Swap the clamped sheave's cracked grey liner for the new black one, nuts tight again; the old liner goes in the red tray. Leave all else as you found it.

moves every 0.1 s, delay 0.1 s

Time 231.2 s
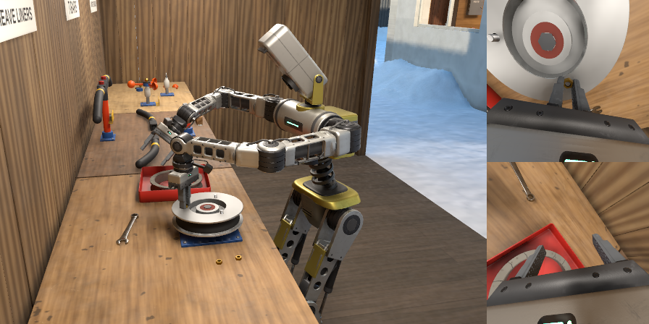C520 R413651678439571463420446528090e481609761 L454667598500600500446500416016e522615575

L501500500500551500500
L501500500500551500500
L501500500500551500500
L501500500500551500500
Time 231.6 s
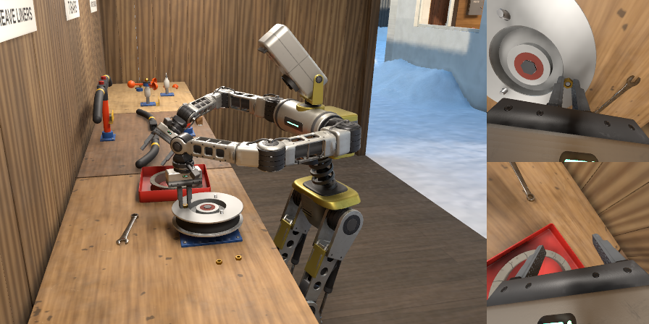C520 R413651678439571463420446528090e481609761 L454667598500600500403500477016e522614575

L501500500500551500500
L501500500500551500500
L501500500500552500500
L500500500500552500500
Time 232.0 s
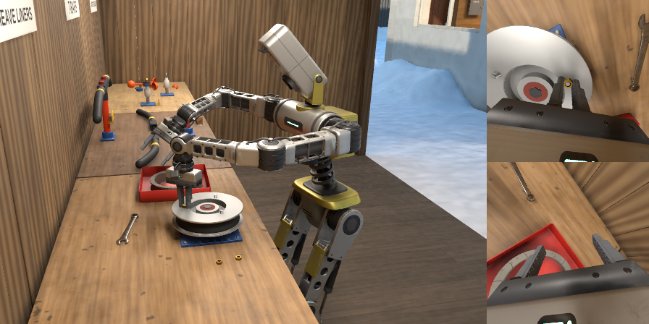C520 R413651678439571463420446528090e481609761 L454667598500600500414500551016e522614575

L500500500500551500500
L500500500500550500500
L500500500500547500500
L500500500500541500510
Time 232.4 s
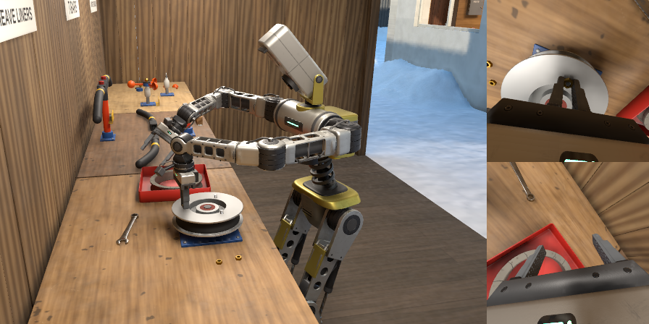C520 R413651678439571463420446528090e481609761 L454667598500600500474500596016e522613575

L500500500500525500509
hold
hold
hold
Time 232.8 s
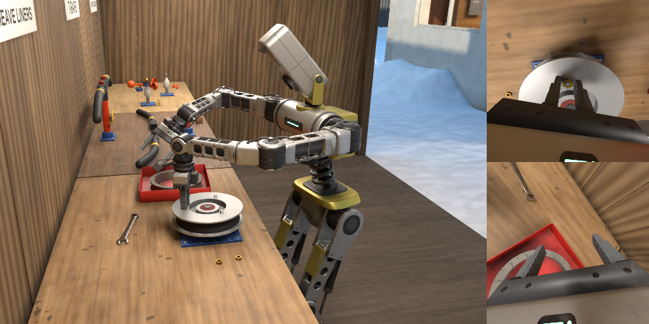C520 R413651678439571463420446528090e481609761 L454667598500600500513500599025e522613575

hold
L500500500500483500500
L500500500500464500500
L500500500500453500500
L500500500500448500500
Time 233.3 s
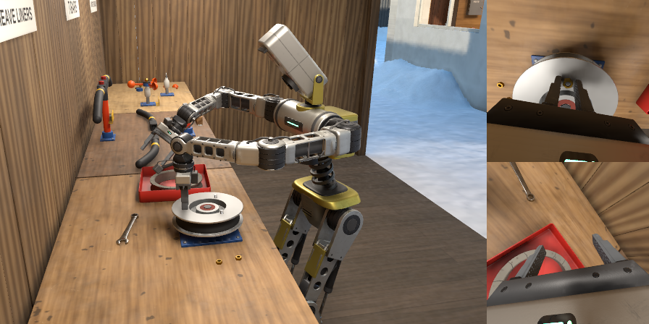C520 R413651678439571463420446528090e481609761 L454667598500600500486500599025e522613575

L500500500500445500500
L500500500500444500500e501505500
L500500500500444500500
L501500500500444500500
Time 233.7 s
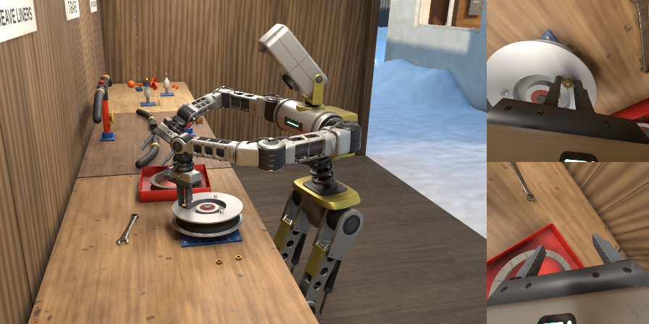C520 R413651678439571463420446528090e481609761 L454667598500600500419500558025e522614575

L500500500500444500500
L500500500500445500500
L500500500500445500500
L500500500500444500500
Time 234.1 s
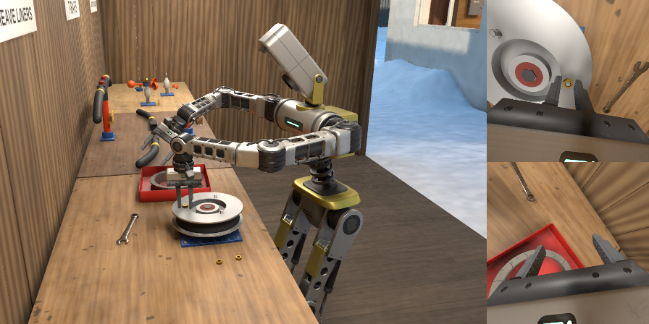C520 R413651678439571463420446528090e481609761 L454667598500600500402500479025e522615575

L500500500500444500500
L500500500500444500500
L500500500500444500500
L500500500500445500500
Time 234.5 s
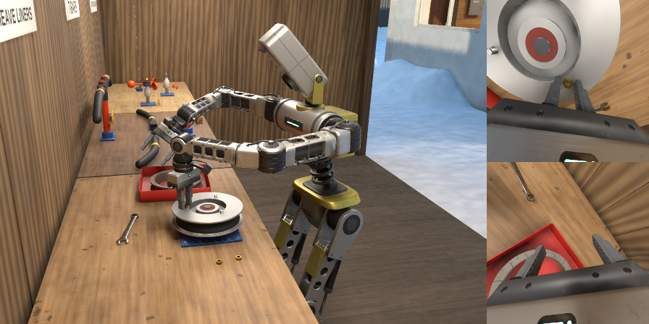C520 R413651678439571463420446528090e481609761 L454667598500600500450500413025e522615575

L500500500500445500500
L500500500500444500500
L500500500500444499500
L500500500500444499500
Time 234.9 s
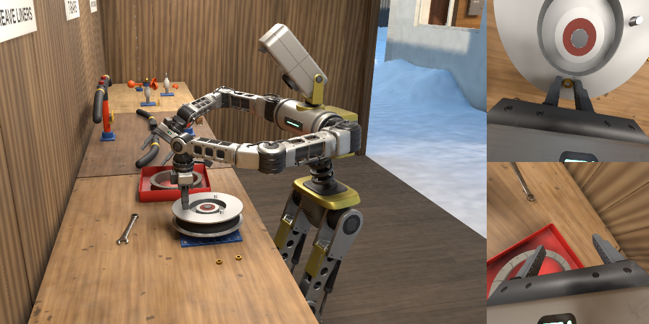C520 R413651678439571463420446528090e481609761 L454667598500600500531500405025e522616575

L500500500500444500500
L500500500499445500500
L500500500500445500500
L500500500500445500500
